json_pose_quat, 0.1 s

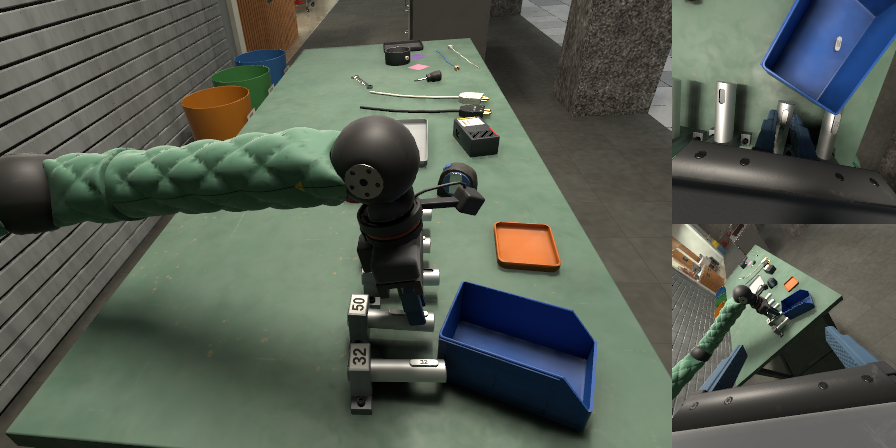R 493 -448 347, 75 45 -48, 26 -88 -41, 110. L 824 -149 61, 12 -18 -98, -83 -56 0, 20. Camera 512 -353 454, 56 60 -57, 68 -73 -9
{"right": {"position": [0.493, -0.448, 0.347], "rotation": [0.248, -0.860, -0.025, -0.445], "gripper": 0.110}, "left": {"position": [0.824, -0.149, 0.061], "rotation": [0.051, 0.877, -0.468, 0.094], "gripper": 0.020}}

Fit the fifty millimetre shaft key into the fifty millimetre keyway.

{"left": {"position": [0.824, -0.149, 0.062], "rotation": [0.051, 0.877, -0.469, 0.095]}}
